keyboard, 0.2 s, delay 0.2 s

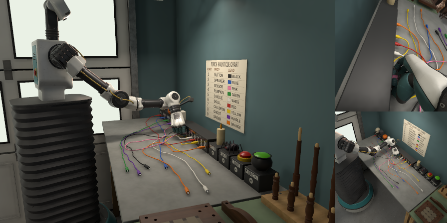R 87 406 1372, 24 96 15, 2 15 -99, 0, tips 10 40 103, 18 58 108, 6 45 63, -10 43 56, -22 42 51. Base. Camera 419, 0 19 98, 100 2 0

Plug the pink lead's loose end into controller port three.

> d1 r1 w1
